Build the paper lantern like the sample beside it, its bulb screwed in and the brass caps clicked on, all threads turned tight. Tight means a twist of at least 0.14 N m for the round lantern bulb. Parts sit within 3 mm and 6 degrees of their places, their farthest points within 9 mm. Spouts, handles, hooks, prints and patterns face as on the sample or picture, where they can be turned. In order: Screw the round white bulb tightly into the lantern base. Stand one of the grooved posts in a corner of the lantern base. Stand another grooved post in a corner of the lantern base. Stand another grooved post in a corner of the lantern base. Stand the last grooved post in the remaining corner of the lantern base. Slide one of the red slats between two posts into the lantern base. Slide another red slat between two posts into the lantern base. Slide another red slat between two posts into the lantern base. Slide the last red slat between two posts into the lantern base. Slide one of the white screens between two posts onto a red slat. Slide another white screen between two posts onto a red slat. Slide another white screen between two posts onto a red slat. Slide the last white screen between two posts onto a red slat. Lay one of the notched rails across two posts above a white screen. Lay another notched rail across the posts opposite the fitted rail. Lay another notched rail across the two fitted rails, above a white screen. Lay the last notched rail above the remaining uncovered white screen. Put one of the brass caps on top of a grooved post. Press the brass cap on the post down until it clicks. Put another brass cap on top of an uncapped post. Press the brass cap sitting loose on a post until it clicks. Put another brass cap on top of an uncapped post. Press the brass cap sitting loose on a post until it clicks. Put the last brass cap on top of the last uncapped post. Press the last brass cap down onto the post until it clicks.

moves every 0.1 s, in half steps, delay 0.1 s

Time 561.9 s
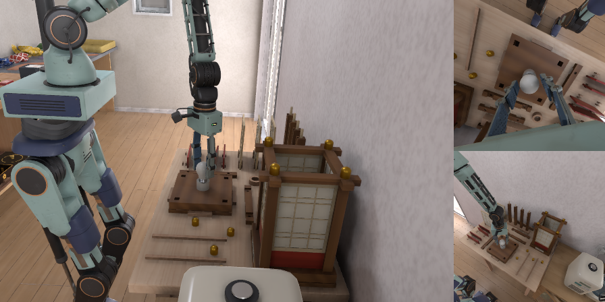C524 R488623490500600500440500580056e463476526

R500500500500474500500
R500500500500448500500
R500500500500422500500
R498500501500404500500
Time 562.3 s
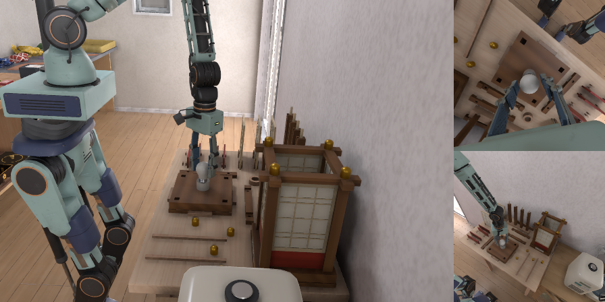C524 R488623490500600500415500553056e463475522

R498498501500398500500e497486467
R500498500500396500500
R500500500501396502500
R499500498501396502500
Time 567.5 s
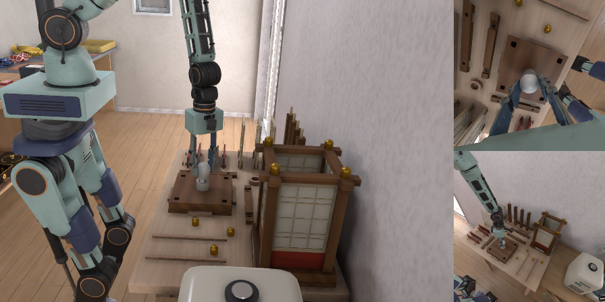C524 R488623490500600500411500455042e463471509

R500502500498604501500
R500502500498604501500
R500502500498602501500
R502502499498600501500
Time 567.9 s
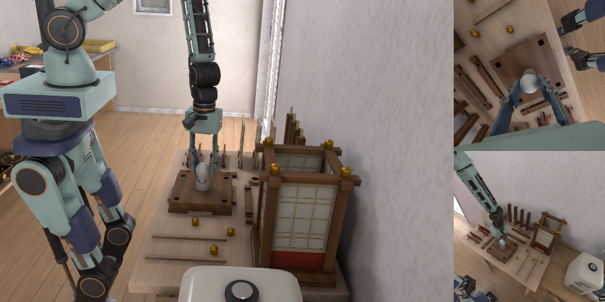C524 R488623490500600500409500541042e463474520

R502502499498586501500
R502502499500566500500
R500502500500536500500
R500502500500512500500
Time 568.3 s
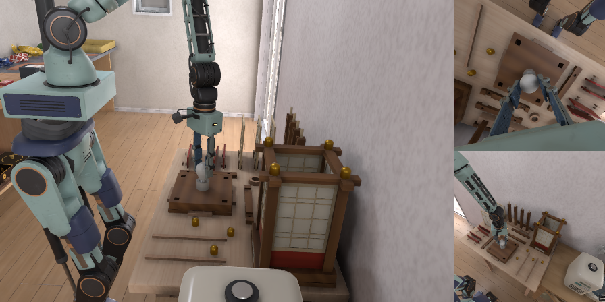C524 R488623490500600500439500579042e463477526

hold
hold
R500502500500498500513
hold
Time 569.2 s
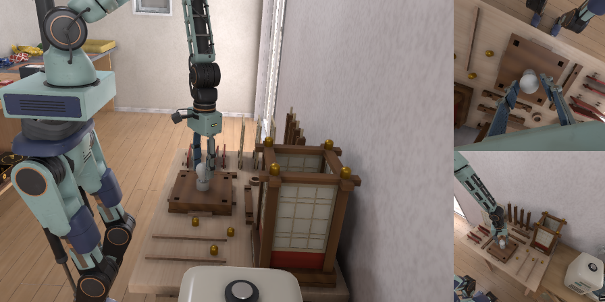C524 R488623490500600500440500580056e463477526

R500500500500462500500
R499500498500434500500e502492483
R499500498500410500500
R500500500500400500500
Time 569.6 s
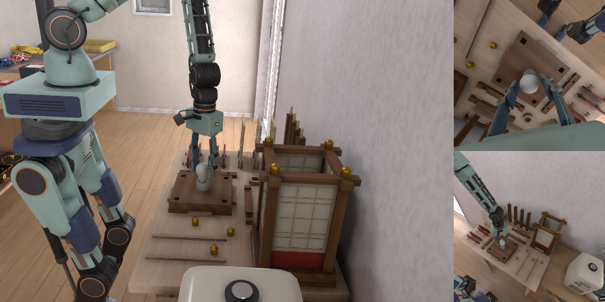C524 R488623490500600500415500552056e464475522

R500500500500398500500
R500498500500396500500
R498500501501396502500
R498500501501398502500
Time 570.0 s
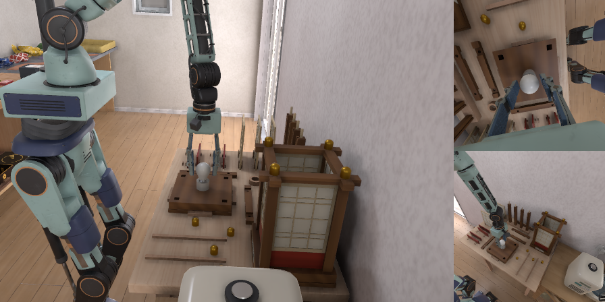C524 R488623490500600500403500477056e463472513

R500500500500398500500
R499500498500396500500
R499500498500398500500
R500498500500400500500
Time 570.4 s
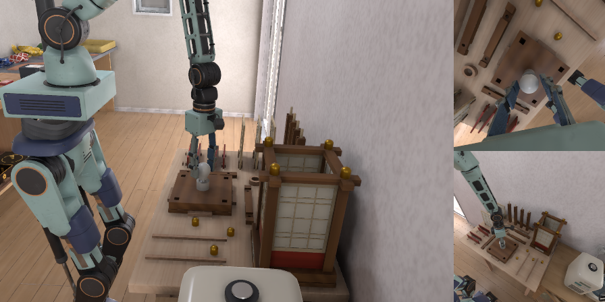C524 R488623490500600499448500414056e463470504

R500498500501398502500
R500500500501398502500
R502502499500398500500
R502500499500398500500
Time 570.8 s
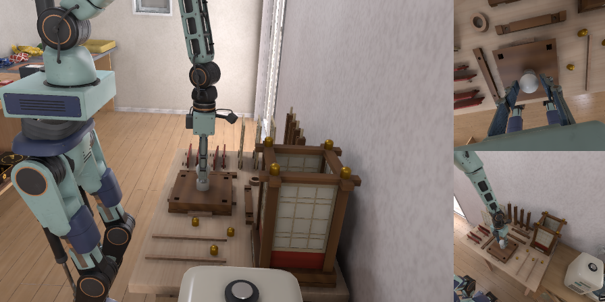C524 R488623490500600500515500401056e462470499

R500500500500398500500
R500500500500398500500
R500500500501398502500
R500500500501398502500
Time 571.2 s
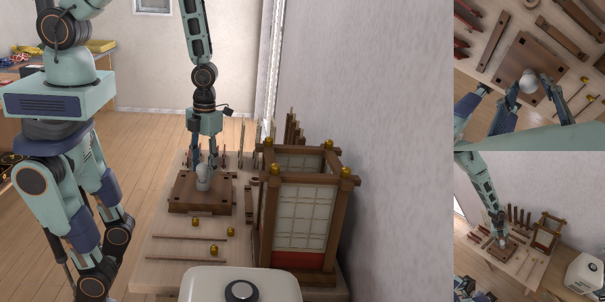C524 R488623490500600499580499441056e462469493

R500500500500398500500
R500500500500398500500e497500479
R500500500500396500500
R500500500500408500500
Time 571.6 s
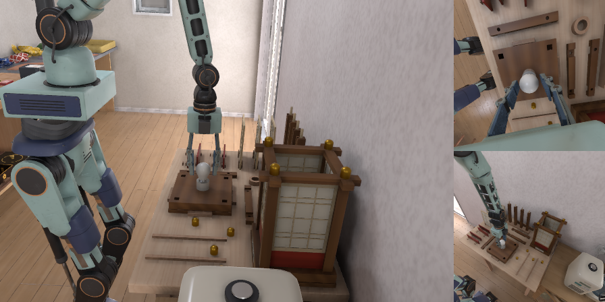C524 R488623490500600499597500525056e461470486

R500500500500424500500
R500500500500450500500
R500500500500478500500
hold
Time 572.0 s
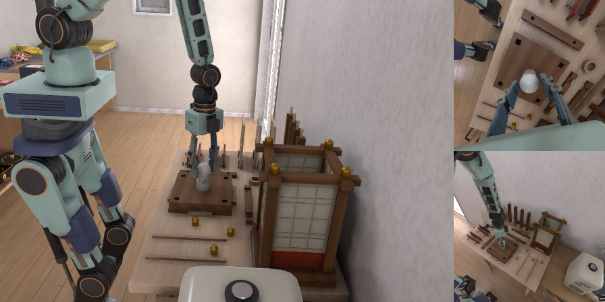C524 R488623490500600499573500568056e460470482

hold
R500500500500502500482
hold
hold
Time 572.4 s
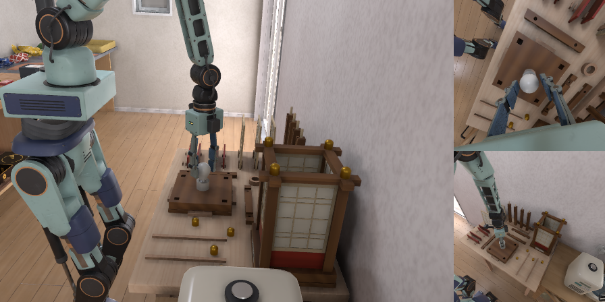C524 R488623490500600499573500568053e460470482

hold
hold
hold
R500500500500514500493
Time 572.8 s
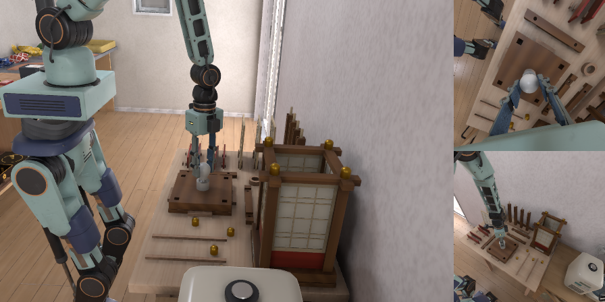C524 R488623490500600499573500568042e460470482

R500500500500538500504
R500500500500566500500
R500500500500588500500
R500500500500600500500
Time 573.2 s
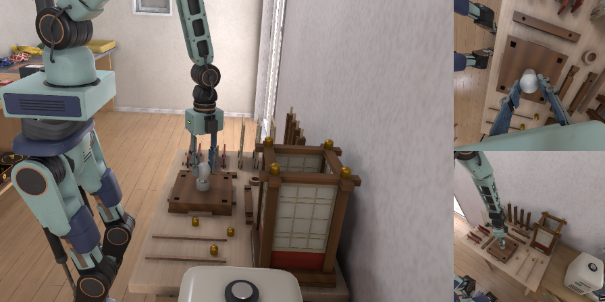C524 R488623490500600500593500537042e461470486

R500500500500602500500
R500500500499602498500
R500500500499602498500
R500500500500602500500
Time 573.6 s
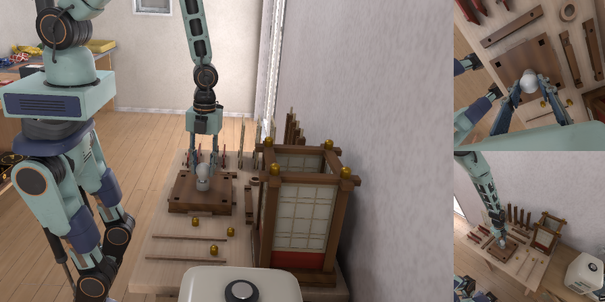C524 R488623490500600500592500460042e462470491

R500500500500602500500
R500500500497602499500e503500537
R500500500498602501500
R500500500500604500500
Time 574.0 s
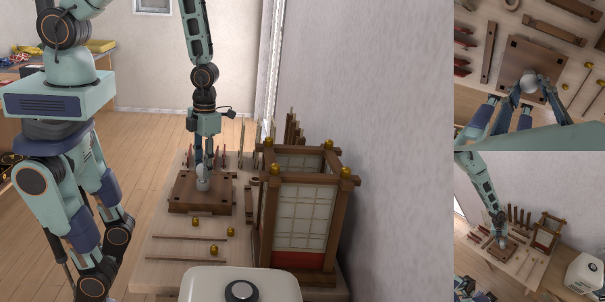C524 R488623490500600500537500407042e462470497

R500500500499604498500e503502537
R500500500497602499500
R500502500498602501500
R500502500498602501500
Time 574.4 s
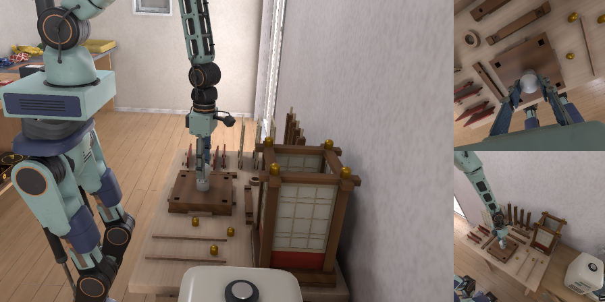C524 R488623490500600500468500405042e463470503

R500502500498602501500
R500502500498602501500
R500502500498602501500
R500502500498602501500
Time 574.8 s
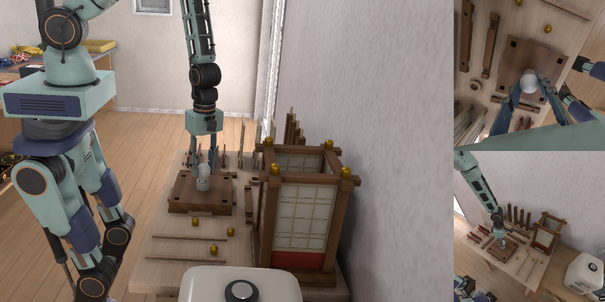C524 R488624490500600500407500464042e464472512

R500502500498604501500
R500502500498602501500
R500502500498604501500
R500502500498594501500
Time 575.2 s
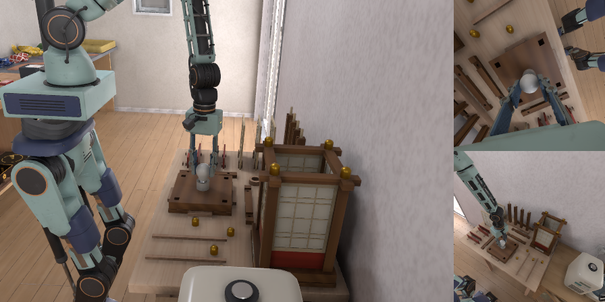C524 R488624490501600500405500532042e464474520

R500502500500578500500
R499502498500554500490
R499500498500526500500
hold
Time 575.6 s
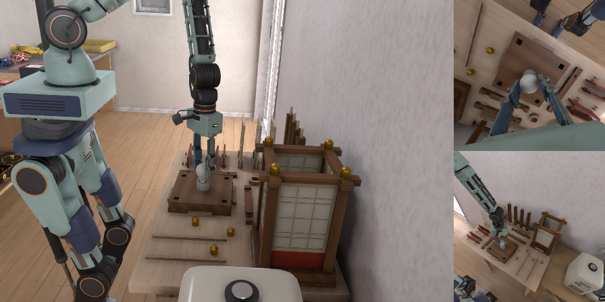C524 R488624490500600500438500578043e464477526

R500500500500504500504
hold
hold
hold
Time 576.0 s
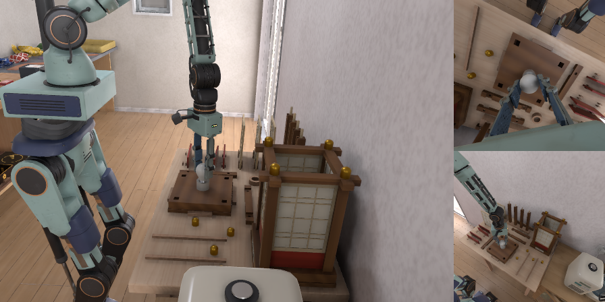C524 R488624490500600500439500579042e464477526

R500500500500502500513
hold
hold
hold
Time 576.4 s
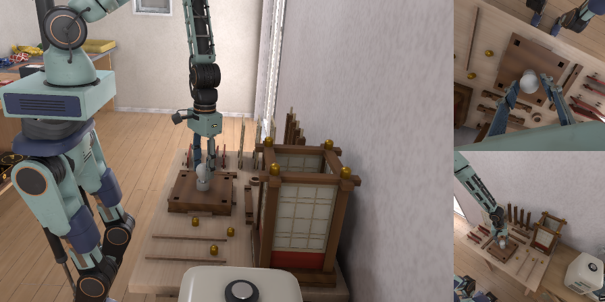C524 R488624490500600500440500580056e464477526

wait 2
R500478500
R500454500
R500434500e459462524
R503422498500498500488
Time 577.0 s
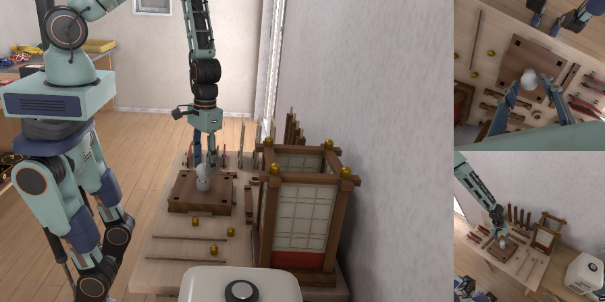C524 R488617490500600500440500580056e458472529

R519408496500492500500
R536398490498488501500
R558400484498480501500
R574412480501472502500
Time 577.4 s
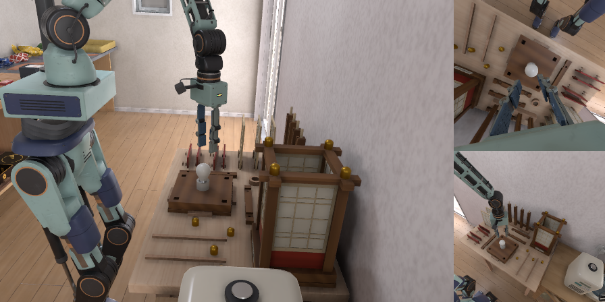C524 R494596488501600500434501575044e448463531

R591428474501464502500
R603440470500460500500
R607452469500458500500
R609462468500458500500e553540469
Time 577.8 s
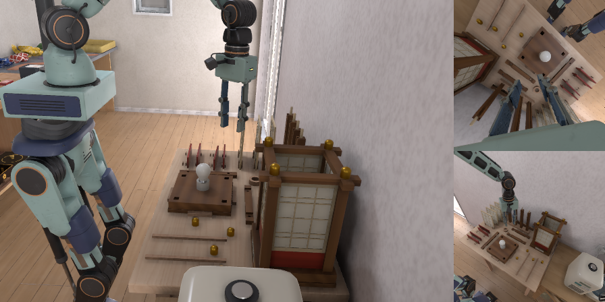C524 R514581483500600500416500554044e454466525

R612466469499458498500
R613468471501456497500
R613470468501456497500
R611476467501458497500
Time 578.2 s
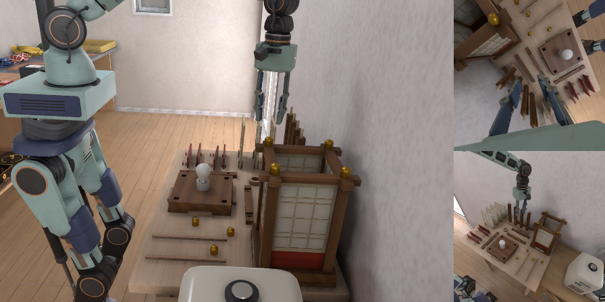C524 R538573476499600500403499524044e467478515

R582496477501470497500
R552512486501480497500
R525512495
hold
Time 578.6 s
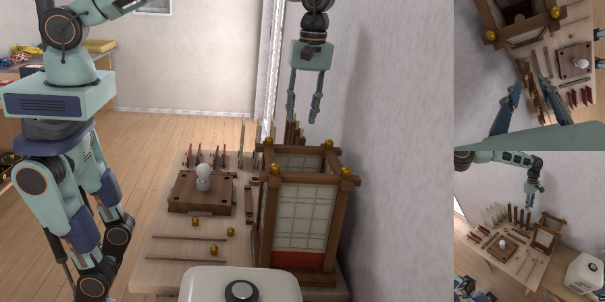C524 R553572471499600500400499504044e475488506

hold
hold
R502520499499498498500
R499540498
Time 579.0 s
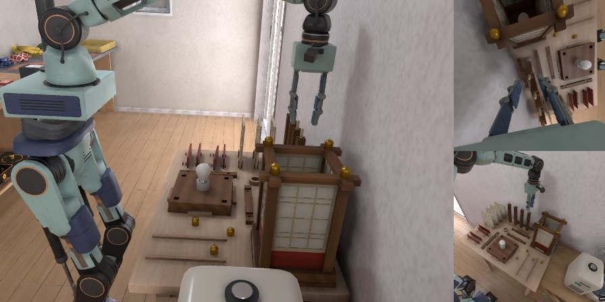C524 R554573471501600500400501504044e474488506

R500556500
R500562500
R499566498
R500564500e512530505
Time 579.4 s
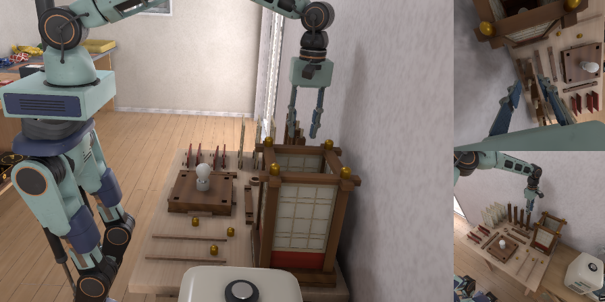C524 R554586471501600499400501503044e477493506

R500564500e512532505
R500566500e511532503
R500564500
R500562500
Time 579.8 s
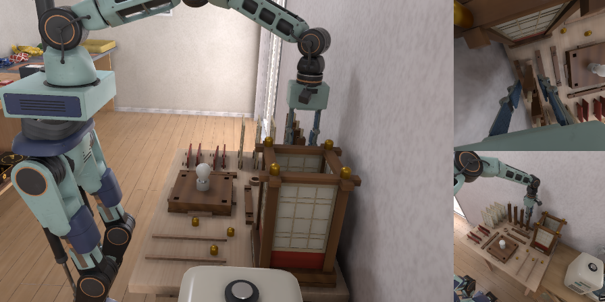C524 R554600471501600499400501503044e479500507

R500550500
R500538500
R500520500
hold
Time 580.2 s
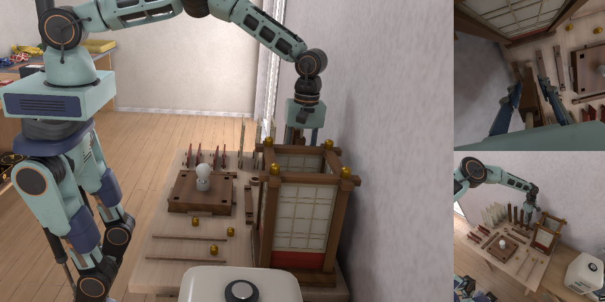C524 R554610471501600500400501503044e481505506

hold
R500498500500500500465
hold
R500500500
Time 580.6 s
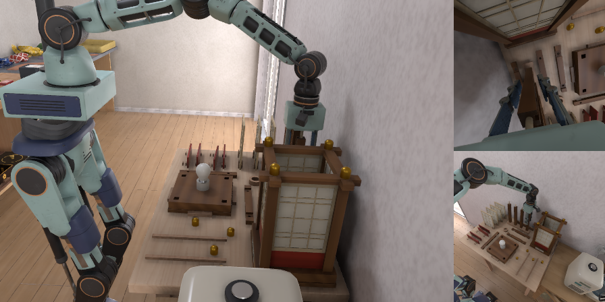C524 R554610471501600499400501503037e481505506

hold
hold
hold
hold
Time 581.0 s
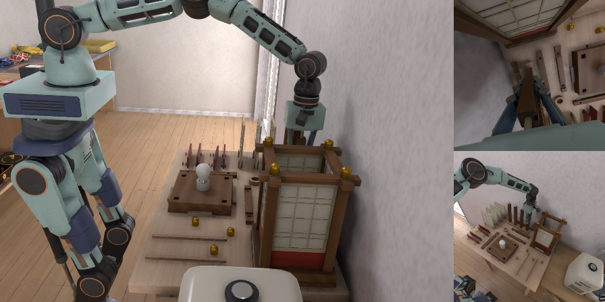C524 R554610471501600499400501503021e481505506

hold
R500480500
R497460499
R482444501
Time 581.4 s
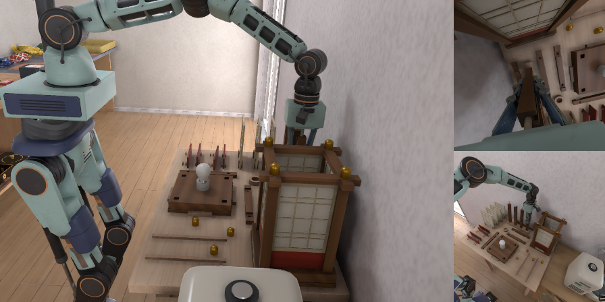C524 R554606471501600499400501503021e480502507

R462444502
R431452501
R407470499
R403484501e458430527
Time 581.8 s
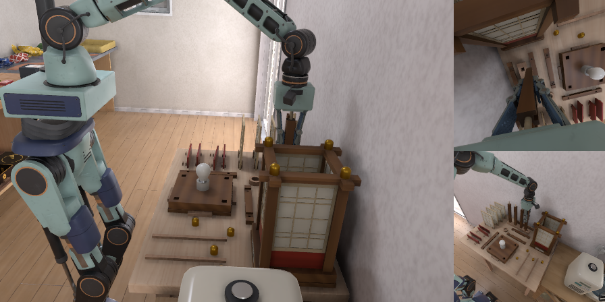C524 R540596471502600500400502503021e472485512

R410490502e464446521
R409496500e464450514
R403500501502498503500e460448507
R401504500
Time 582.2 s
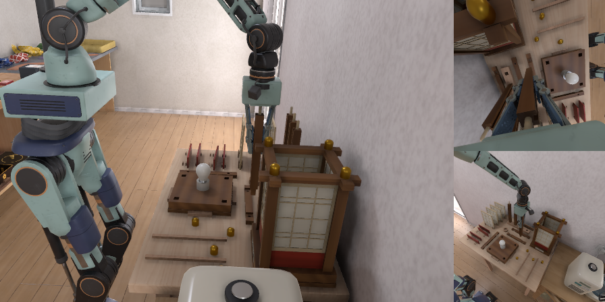C524 R519595471501600500400501502021e463472515

R410510502
R440524501
R474532499
R493524500
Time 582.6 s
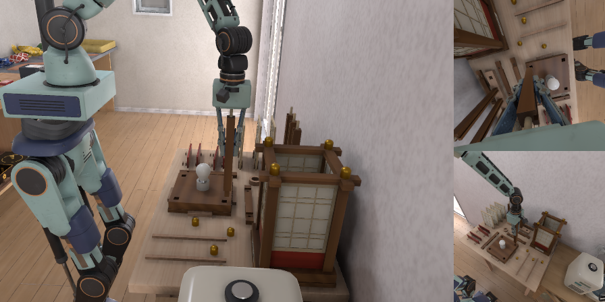C524 R505600471501600500400501502021e460468514

hold
hold
hold
R499502498499504498500
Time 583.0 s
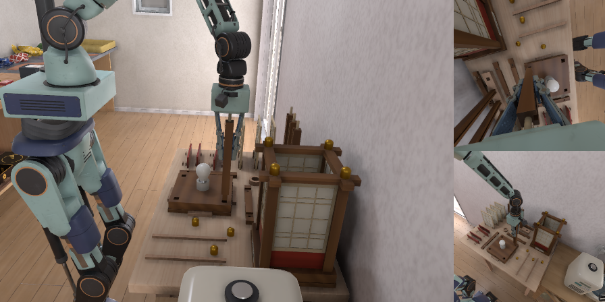C524 R505601472500600500400500502021e460468514

R497506499499506498500
R497510499
R499514498500502500500
R500514500
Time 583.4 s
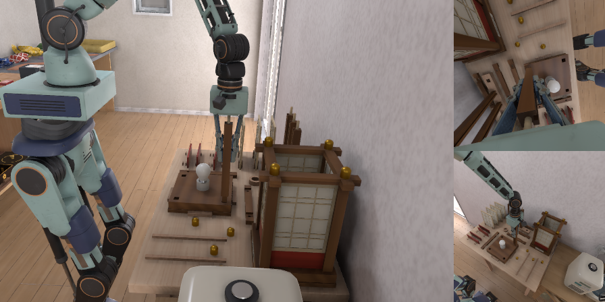C524 R505603471501600500400501505021e461469513

R500512500
R500510500
hold
hold
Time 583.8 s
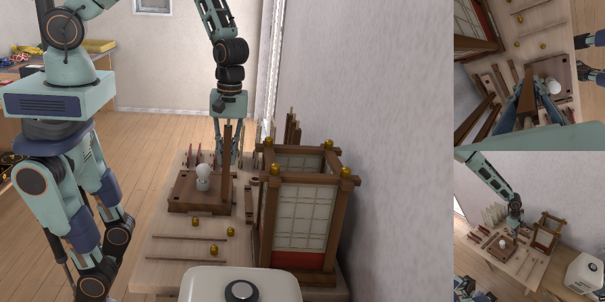C524 R505604471501600500400501505021e462470513

hold
R500510500
R500518500
R500522500
R500522500
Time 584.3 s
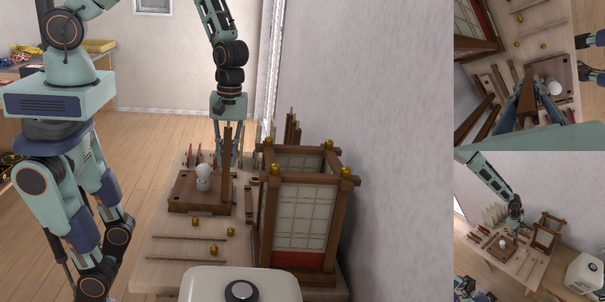C524 R505607471501600500400501505021e463471513

R500520500
R500516500
R500516500
hold
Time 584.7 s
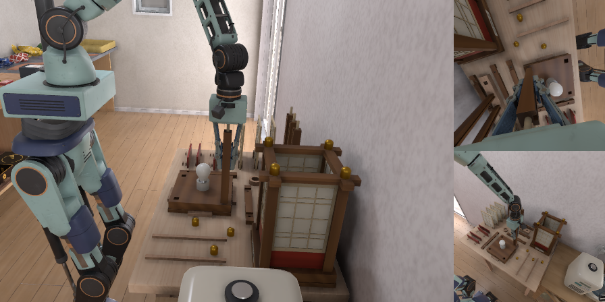C524 R505608471501600500400501505021e463472512

hold
R500508500
R500502500498500501523
R500500500
R500500500500500500500
hold
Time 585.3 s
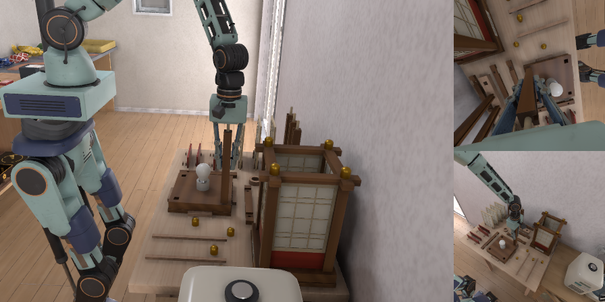C524 R505608471501600499400501505035e463472513

hold
hold
hold
hold
R500472500
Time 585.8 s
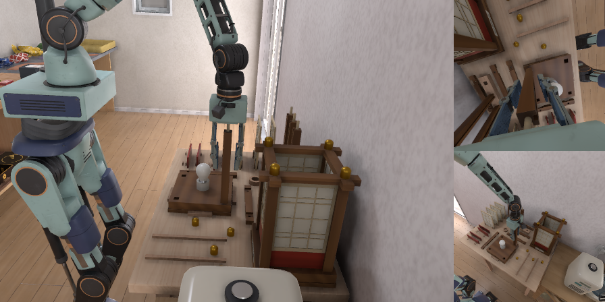C524 R505608471501600500400501505044e463472513

R500442500
R500410500
R500388500
R500380500e438450518
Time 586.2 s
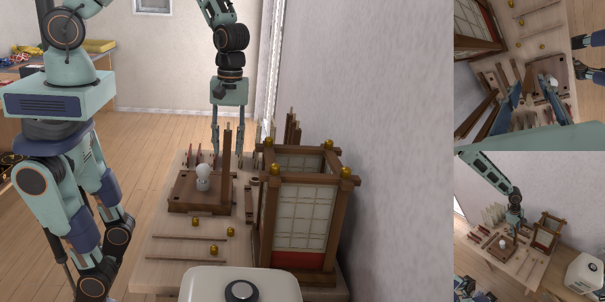C524 R505593471502600500400502505044e457465515

R502386499500498500500e445458514
R514406504499486503500e461472504
R531434510499472503500e485488497
R554460517501452502500e510506494
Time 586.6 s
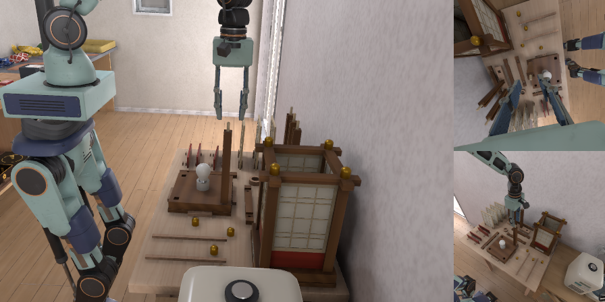C524 R508569472501600500400501495044e444455517

R571480523501436502500
R579494523500428500500
R579500523500428500500
R577502524500428500500
